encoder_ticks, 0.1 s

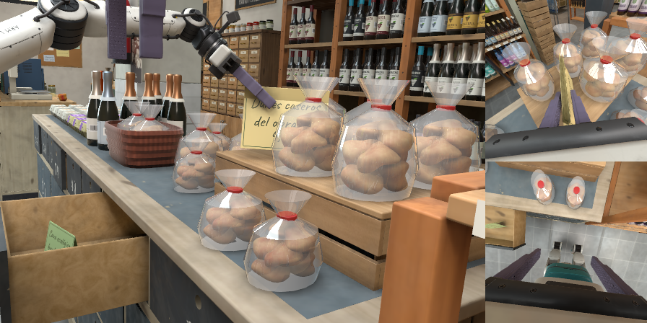R joints 151 3 -101 77 -29 98 -107, 302 43 1230, 0 0 -100, 0 -100 0, 128. L joints -57 145 35 38 -9 59 -55, 729 358 1146, 62 -44 -65, -58 -81 1, 24. Torso joints 335. Camera 137 -502 1205, 51 84 -19, 86 -51 5
3767,2077,896,2925,1715,3162,827,128,1402,3696,2450,2482,1944,2725,1426,24,335

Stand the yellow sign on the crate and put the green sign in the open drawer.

3766,2077,896,2925,1715,3163,827,128,1382,3699,2455,2476,1949,2705,1416,1,335
